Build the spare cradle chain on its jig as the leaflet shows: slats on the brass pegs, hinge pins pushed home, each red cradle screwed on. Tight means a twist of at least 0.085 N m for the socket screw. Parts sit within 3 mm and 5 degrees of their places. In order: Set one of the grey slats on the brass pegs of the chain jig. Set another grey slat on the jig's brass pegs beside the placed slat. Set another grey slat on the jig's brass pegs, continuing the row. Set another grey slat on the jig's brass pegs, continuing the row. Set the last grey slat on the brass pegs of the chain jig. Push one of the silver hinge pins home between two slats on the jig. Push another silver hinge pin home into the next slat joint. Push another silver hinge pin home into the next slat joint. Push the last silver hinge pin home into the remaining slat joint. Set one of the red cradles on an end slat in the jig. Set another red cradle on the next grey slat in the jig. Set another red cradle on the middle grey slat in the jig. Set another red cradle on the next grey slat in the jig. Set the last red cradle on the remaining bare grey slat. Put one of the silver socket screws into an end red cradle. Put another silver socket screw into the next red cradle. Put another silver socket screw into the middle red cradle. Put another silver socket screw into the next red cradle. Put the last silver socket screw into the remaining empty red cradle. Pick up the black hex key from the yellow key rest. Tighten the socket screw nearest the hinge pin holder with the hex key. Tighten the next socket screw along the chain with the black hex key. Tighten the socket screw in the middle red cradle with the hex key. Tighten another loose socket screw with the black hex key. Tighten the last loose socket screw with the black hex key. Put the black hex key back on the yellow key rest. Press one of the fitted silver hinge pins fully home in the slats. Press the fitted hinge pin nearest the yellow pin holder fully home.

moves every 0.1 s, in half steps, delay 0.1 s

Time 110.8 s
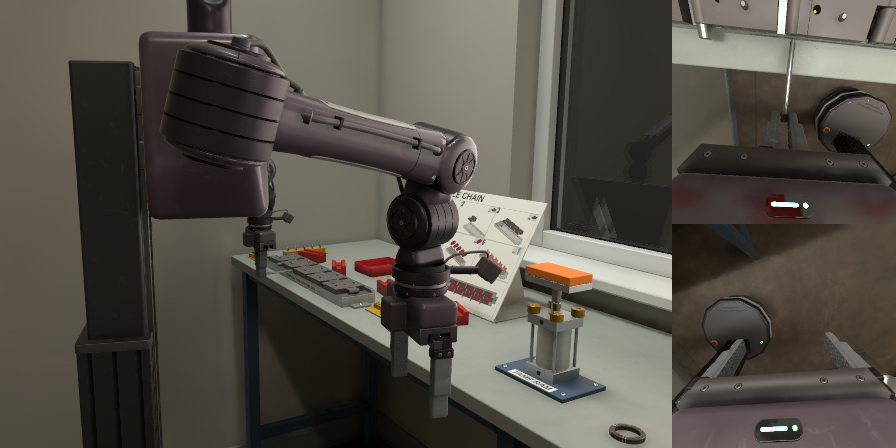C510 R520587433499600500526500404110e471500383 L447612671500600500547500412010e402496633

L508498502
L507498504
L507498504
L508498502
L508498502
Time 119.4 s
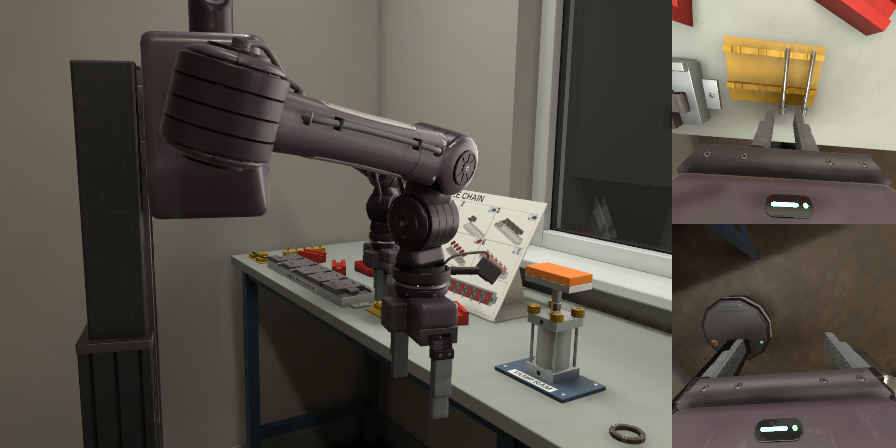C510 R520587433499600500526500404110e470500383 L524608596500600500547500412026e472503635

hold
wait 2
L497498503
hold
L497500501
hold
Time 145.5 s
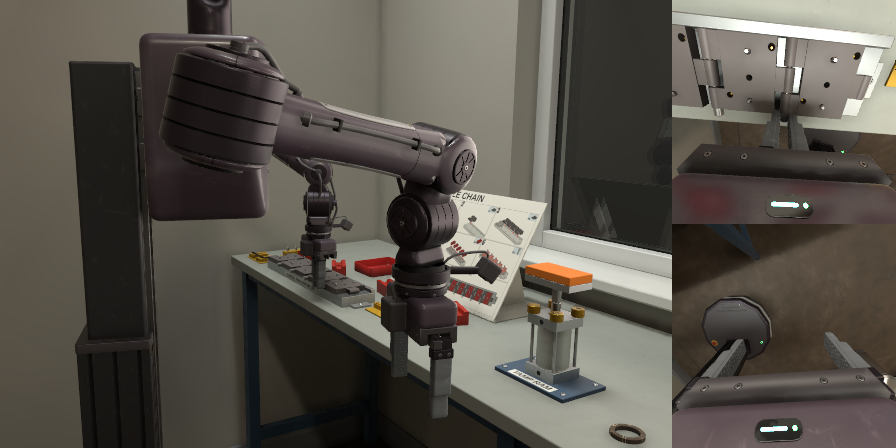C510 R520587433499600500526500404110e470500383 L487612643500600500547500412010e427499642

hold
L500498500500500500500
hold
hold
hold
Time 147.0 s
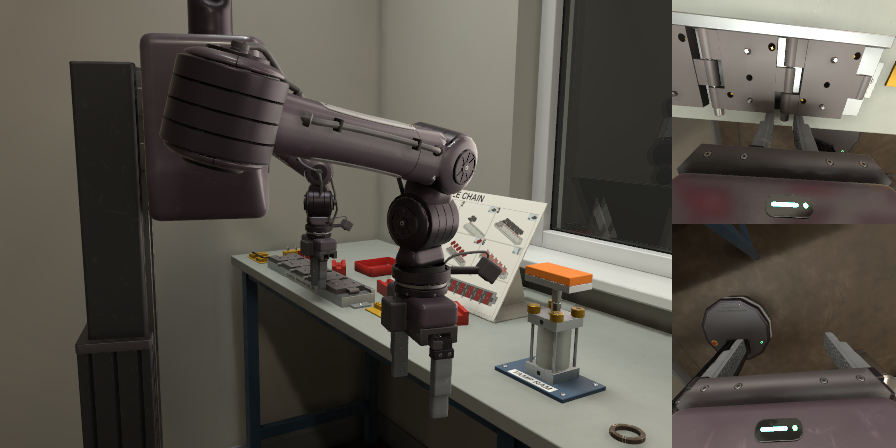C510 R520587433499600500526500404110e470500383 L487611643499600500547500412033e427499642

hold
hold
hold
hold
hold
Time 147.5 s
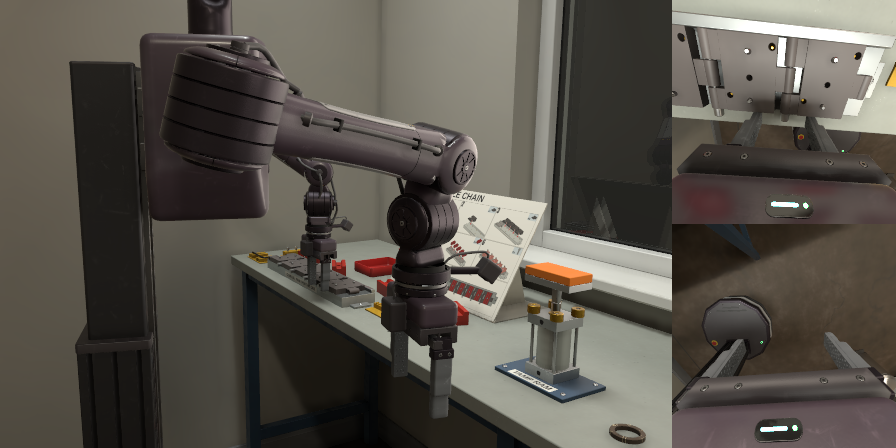C510 R520587433499600500526500404110e470500383 L487612643499600500547500412060e427499642

hold
L501496498
L503488499501500498500
L503480499
L498470499
L495464496
L493468496
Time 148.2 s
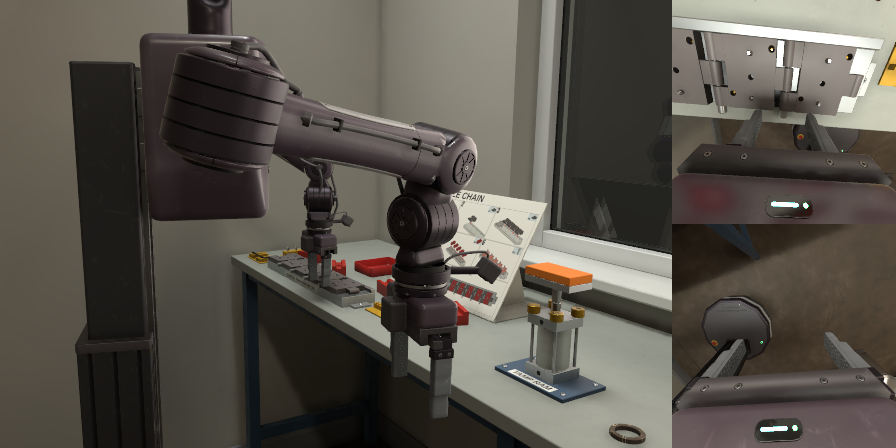C510 R520587433499600500526500404110e470500383 L487608643500600500547500412060e425498642

L494478498
L498490499
hold
hold
hold
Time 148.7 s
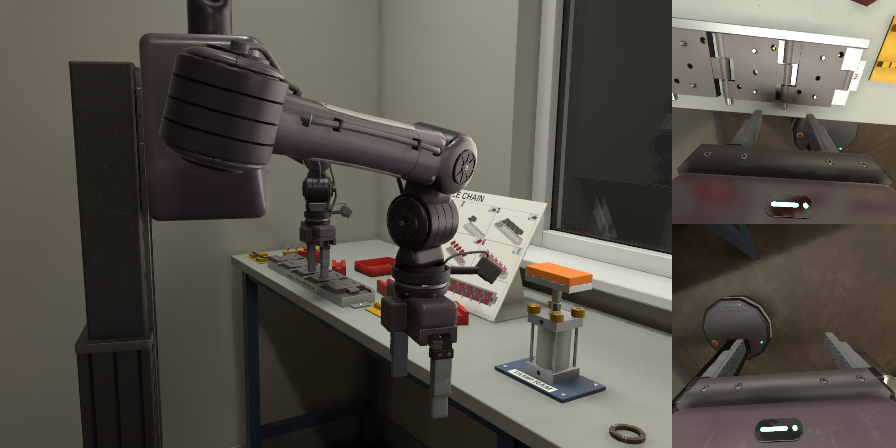C510 R520587433499600500526500404110e470500383 L486603642500600500547500412060e422498641

L496498499
B500505498
B501512496
B502521493
B503529490
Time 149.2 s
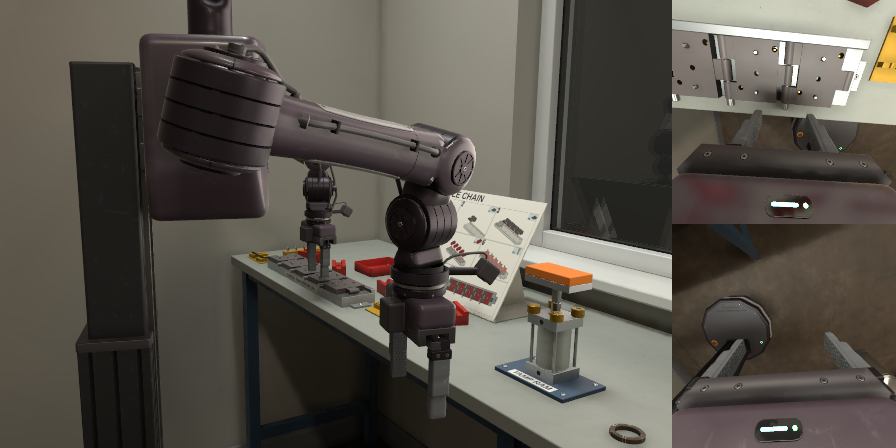C510 R520587433499600500526500403110e469500385 L487602643500600500547500412060e422497644

B504536488
B505542486
B505548484
B506553481
B506556480
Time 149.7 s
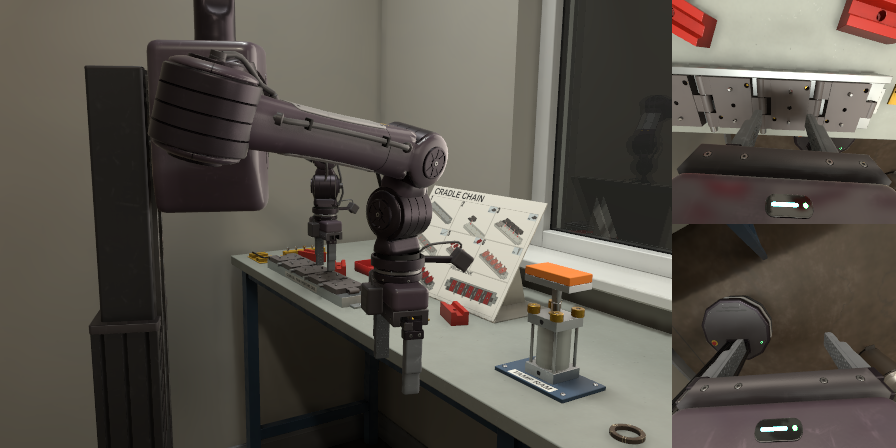C510 R514587451499600500521500402110e462500405 L492603662500600500542500409060e427498665

L499500502 B507559479
B507561479
B507562479
B507562479
B507560479
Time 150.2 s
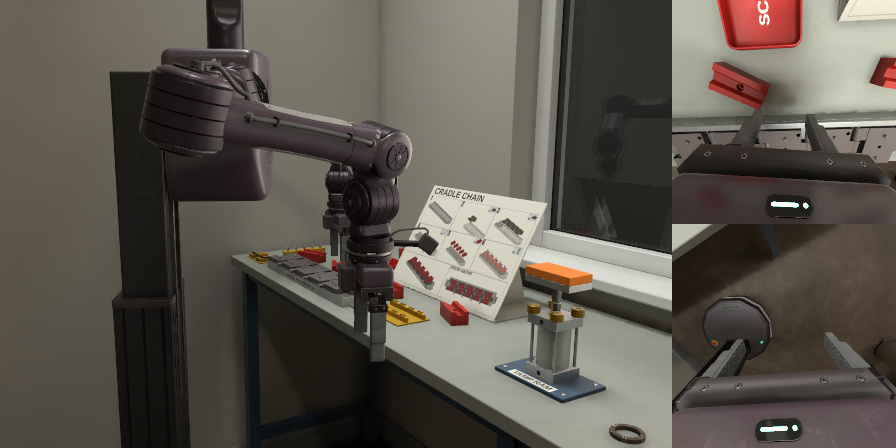C510 R507587478499600500513500401110e451500436 L502603690500600500535500406060e438498698

B507557480
B506554482
B505549483
B505544485
B504537487
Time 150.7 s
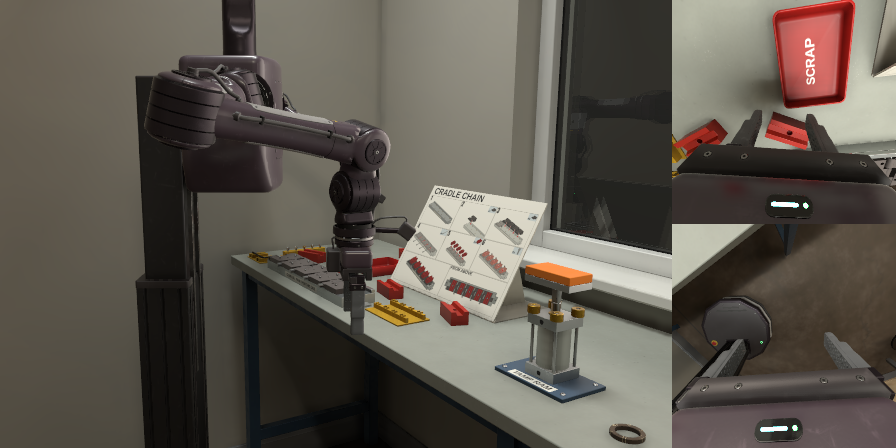C510 R503587504499600500506500400110e443500466 L513603716500600500527500404060e450498728

B503530489
B502523492
B502516495
B501507498
hold
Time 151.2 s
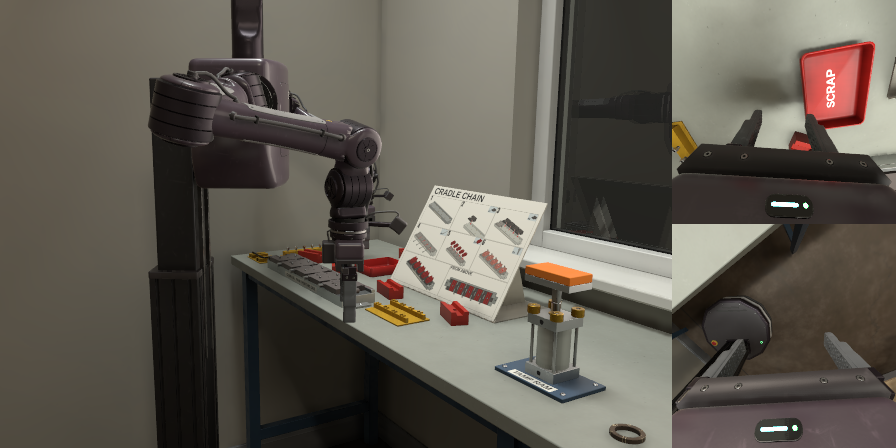C510 R501587517499600500502500400110e440501481 L520603728500600500524500403060e457498743

hold
hold
hold
hold
hold
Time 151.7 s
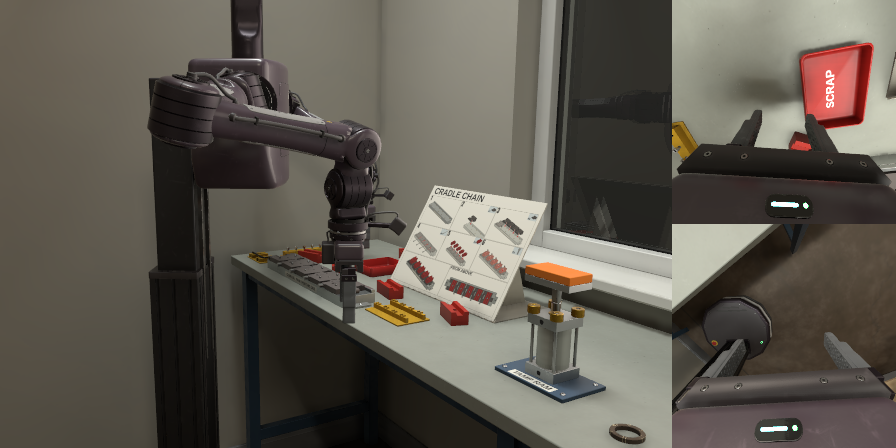C510 R501587517499600500502500400110e441500481 L520603728500600500524500403060e457498743

hold
hold
L504498501500490500500
L510498507500476500500
L519498512500454500500
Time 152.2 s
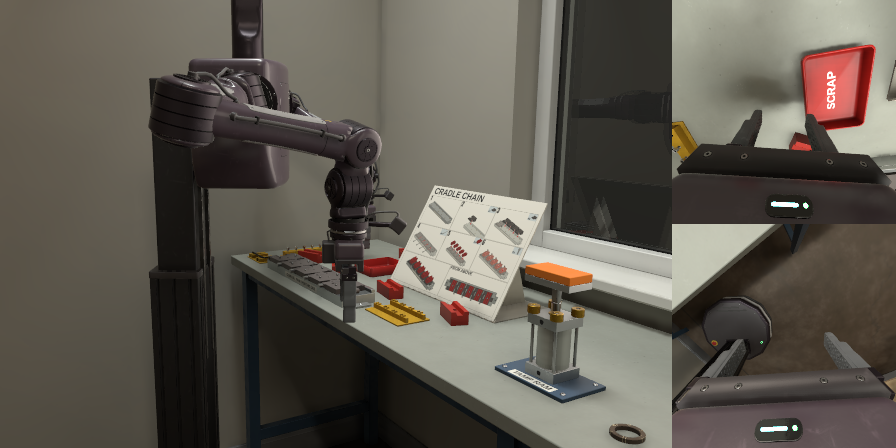C510 R501587517499600500502500400110e441500481 L520603728500600500525500403060e457498743

L528500519500436500500
L533500521500426500500
L537498522502420501500
L537498522502420501500
L535498521501420498500
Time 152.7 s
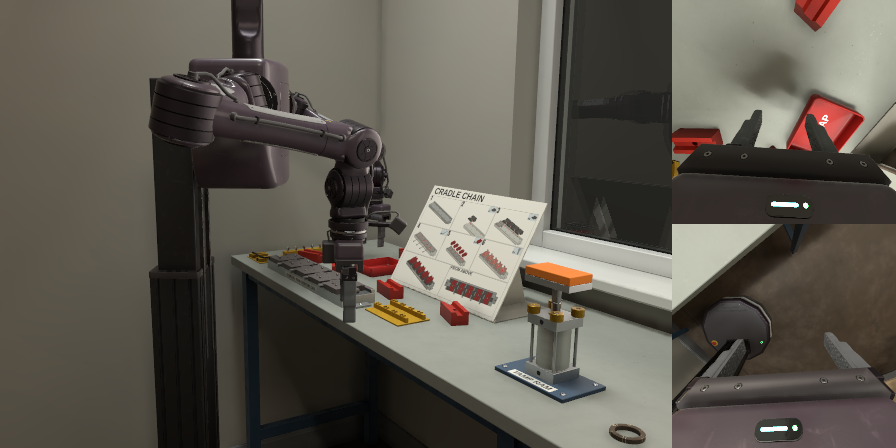C510 R501587517499600500502500400110e441500481 L527603733500600500571500430060e464499743

L535498521501418498500
L535498523500418500500
L537498522500420500500
L535498521502420501500
L535498521502420501500e541502490
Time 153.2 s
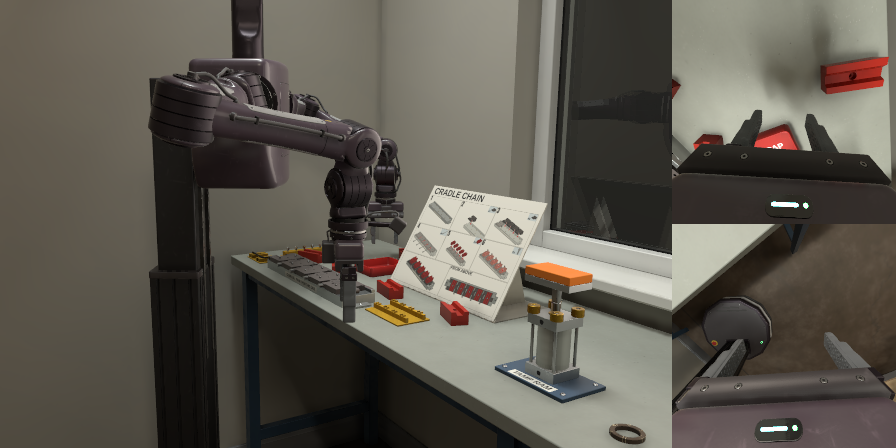C510 R501587517499600500502500400110e440501481 L539603740500600499600500508060e473500741

L535498521500420500500
L539496523501420498500
L535498523500420500500
L535498523500418500500
L535498521502420501500
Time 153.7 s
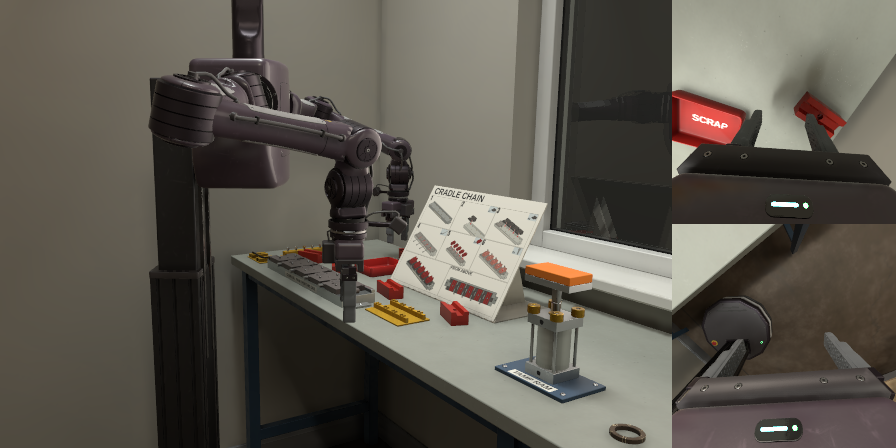C510 R501587517499600500502500400110e440500481 L549603746500600499566501575060e483502738

L536500520502422501500
L534502519501424498500
L529504520501430498500
L526508518500438500500
L520512510500456500500
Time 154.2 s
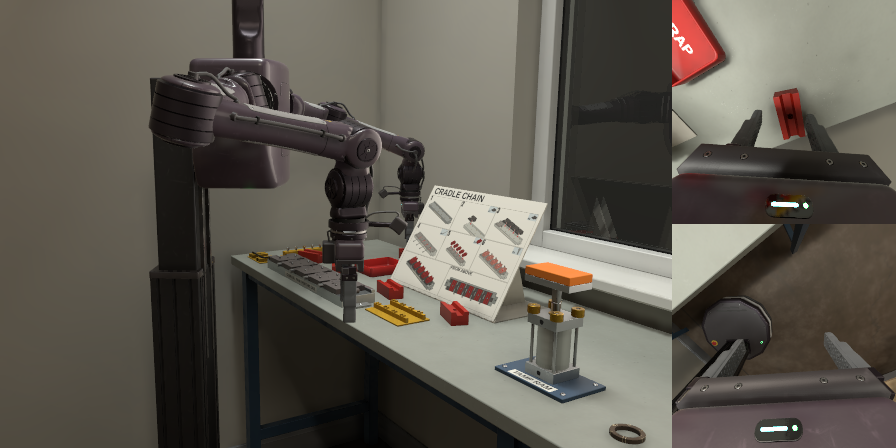C510 R501587517499600500502500400110e440500481 L559604752500600499498501600060e494506732

L509514505502474501500
L503508503
L497502501501498498500
L496498499
L496498499500500500500
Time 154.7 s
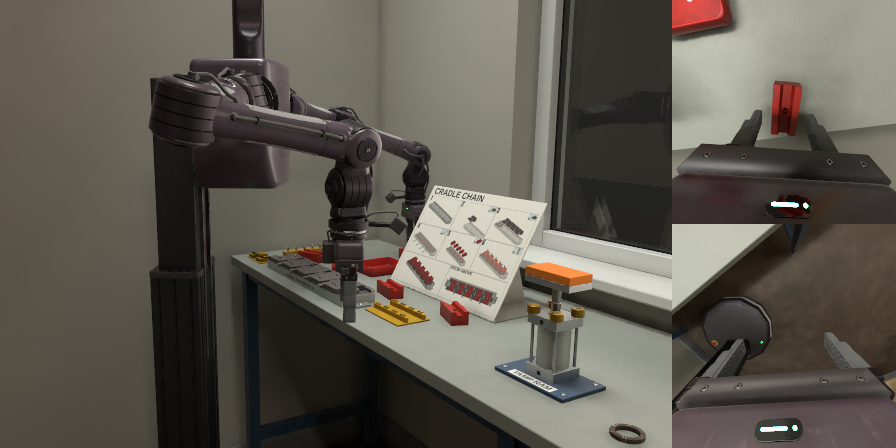C510 R501587517499600500502500400110e440501481 L563607754500600500475500597060e499510728

L499498497
hold
hold
hold
hold
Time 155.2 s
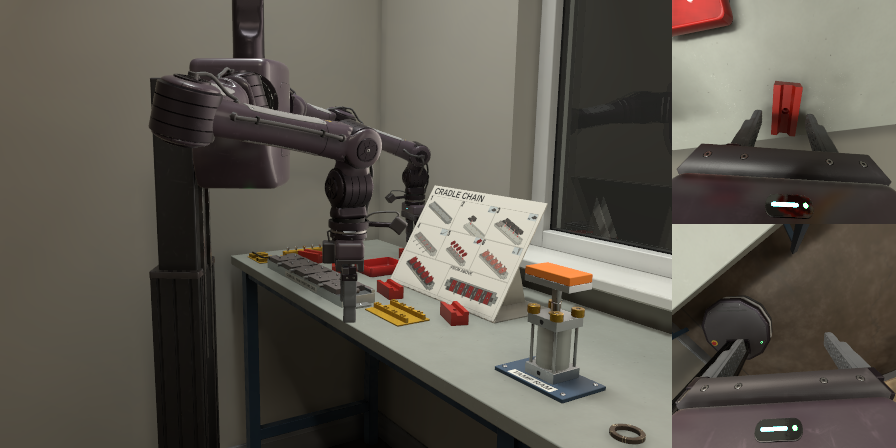C510 R501587517499600500502500400110e440500481 L563607754500600500475500597060e499510728

L496496499
hold
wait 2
L498508499
L498518499
L498526499
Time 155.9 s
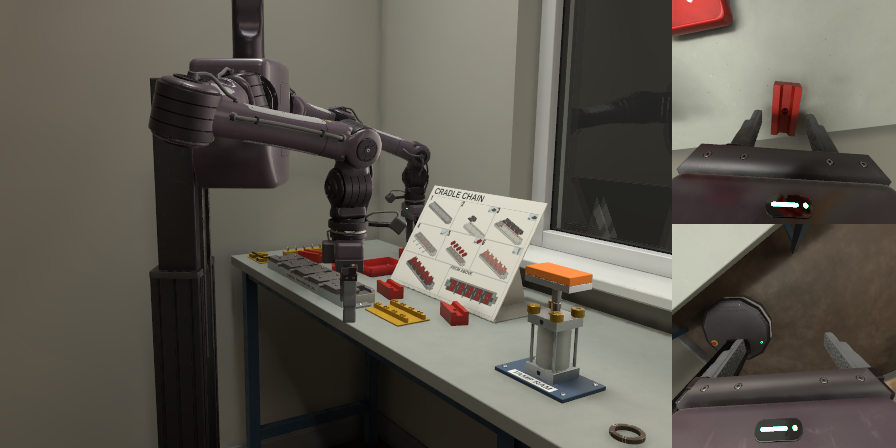C510 R501587517499600500502500400110e440500481 L562607754500600500475500597060e499510728

L498528499e516510484
L498526499
L497520501
hold
L496502499
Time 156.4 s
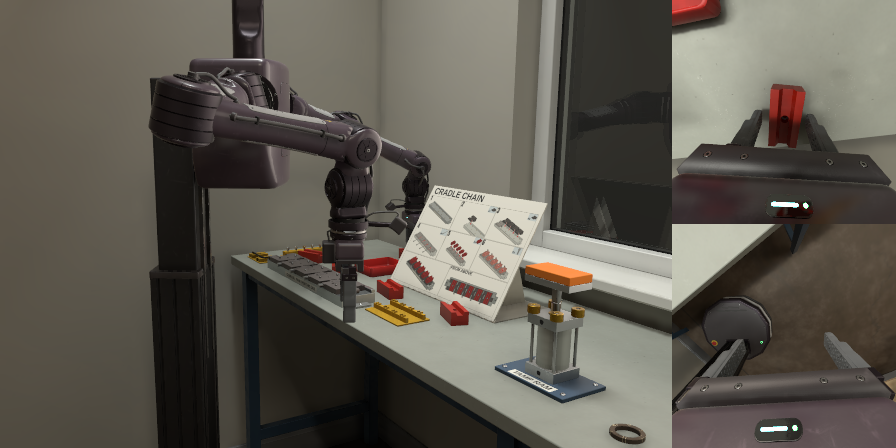C510 R501587517499600500502500400110e440501481 L563615755500600500475500597060e503513724

hold
hold
L498496499502500501460
L498498499502500501460
L496498499501500498460
hold
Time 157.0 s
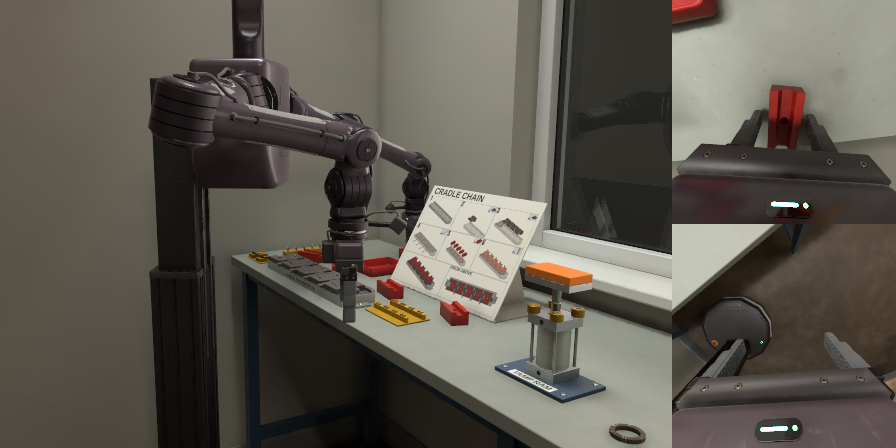C510 R501587517499600500502500400110e440501481 L563615755499600500475500597060e503514724

L496496499500500500460
L499498497500502500490
L499496497500502500490
L498484499500500500490
L498470499
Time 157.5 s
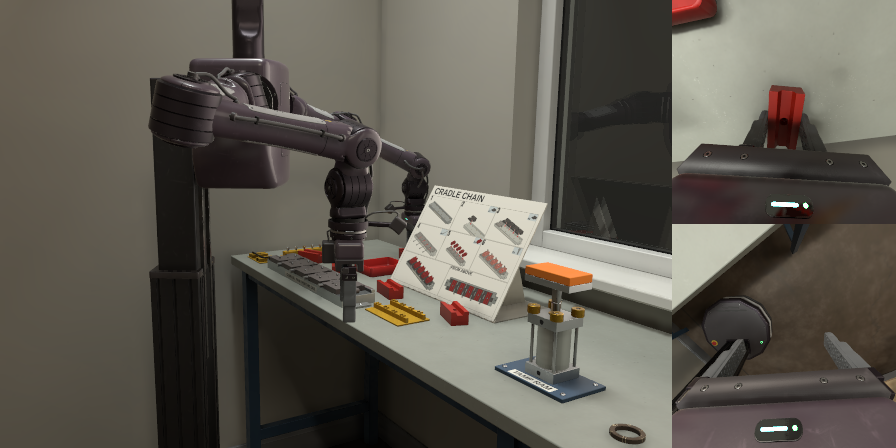C510 R501587517499600500502500400110e440501481 L562615755500600500476500597040e502513725

L495458494500504500500
L493454487500510500500
L493454477500518500500
L491458468500526500500
L490462459500532500500
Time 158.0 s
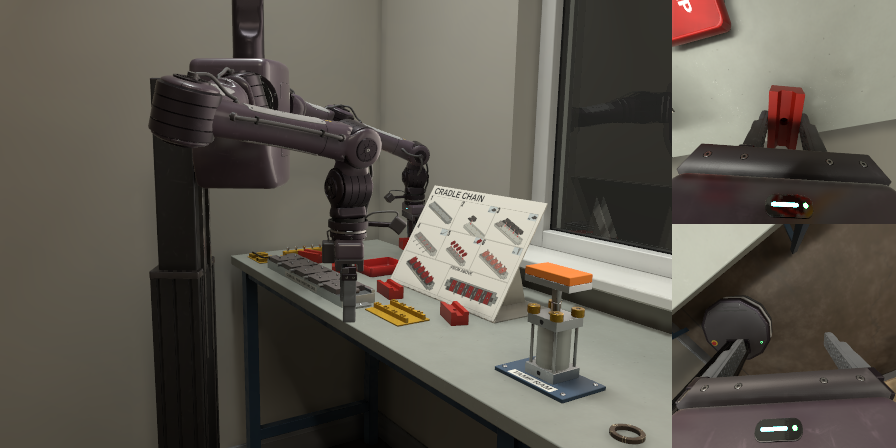C510 R501587517499600500502500400110e440501481 L562605752500600501483500599040e497507730

L489464455498538499500
L486468450498544499500
L485472447500546500500
L487474448500544500500
L490476453500540500500
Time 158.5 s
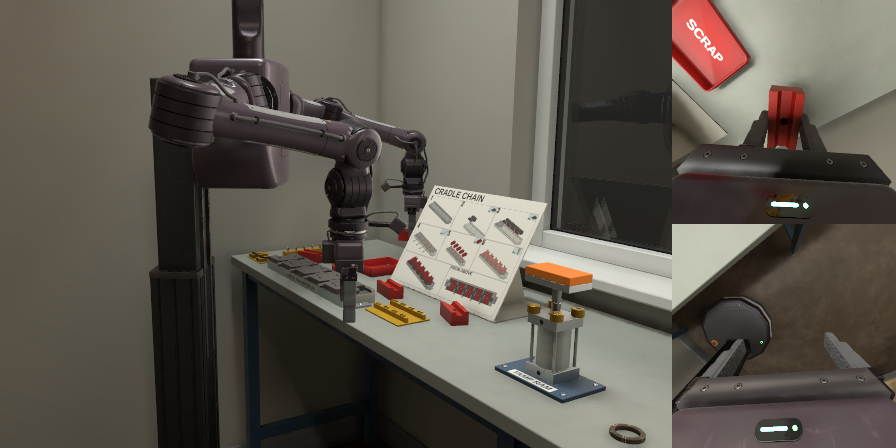C510 R501587517499600500502500400110e440501481 L559596740501600500521500598040e489502735

L492482464500530500500
L494488479500518500500
L494494492
L497498497
hold
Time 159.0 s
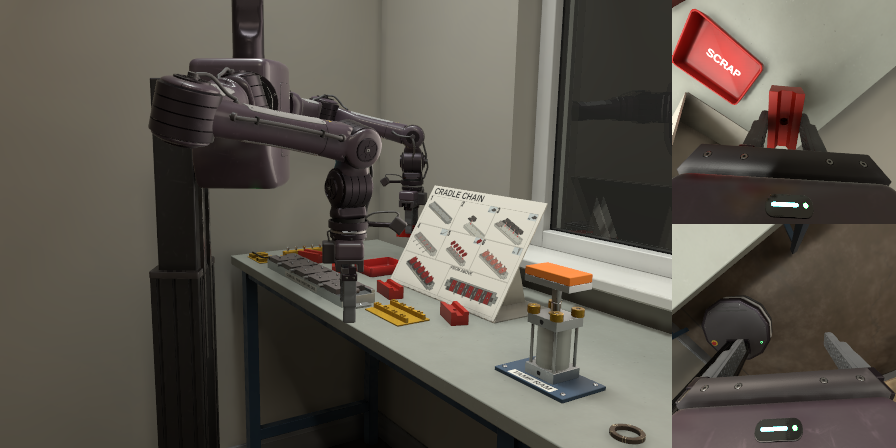C510 R501587517499600500502500400110e440501481 L558592732501600500544499590040e487501736

hold
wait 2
B499500503
B497498513
B493497527
B489495541
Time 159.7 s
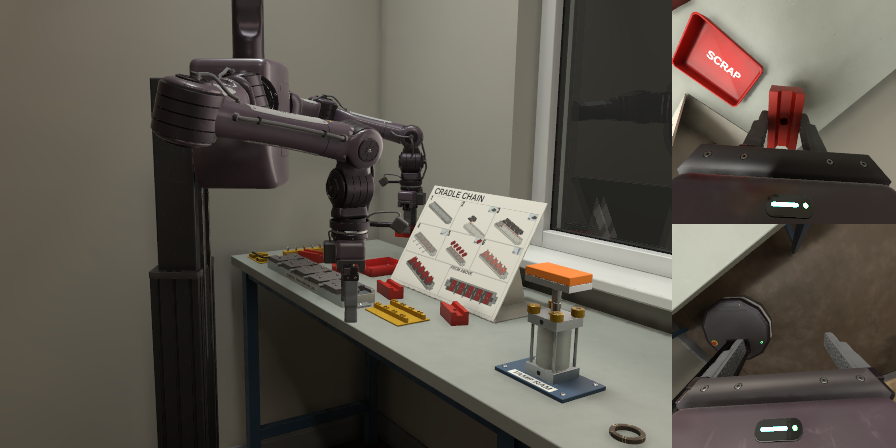C510 R502587518499600500503500400110e442501481 L555593733500600500542500591040e485501737

B486494552
B484493561
B482492567
B481491571
B481491572
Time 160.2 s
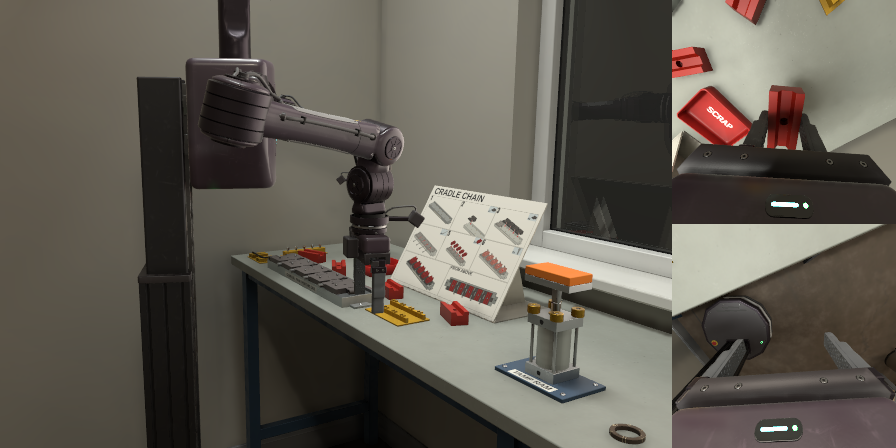C510 R512587530499600500524500403110e461501482 L520593752501600500522500597040e450501741

B482491570
B483492564
B485493557
B488494547
B491496535
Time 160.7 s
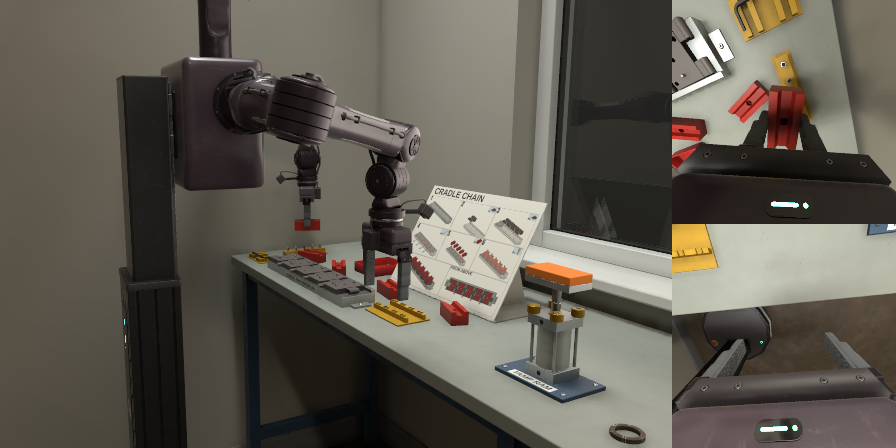C510 R521587548499600500548500412110e484500488 L472593764501600500497500600040e408501736

B495498521
hold
hold
hold
hold
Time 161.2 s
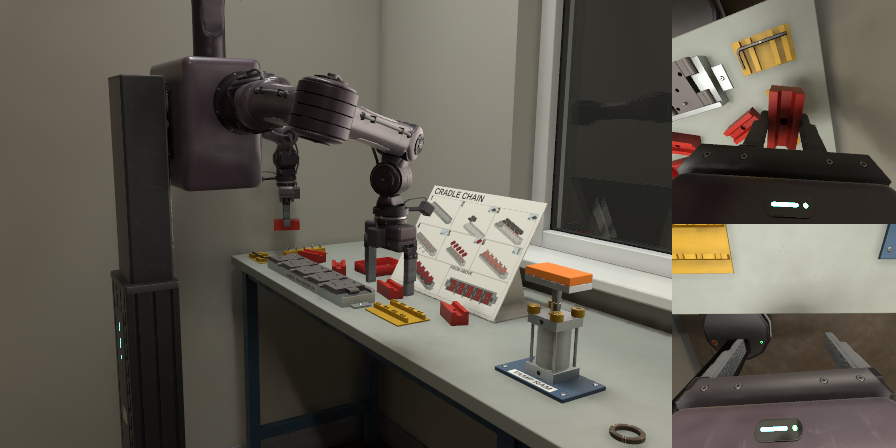C510 R523587553499600499554500416110e490500491 L459593766501600500490500599040e397501732

hold
L498498487500498500500
L500500473500494500500
L503504451500490500500
L505504430500486500500
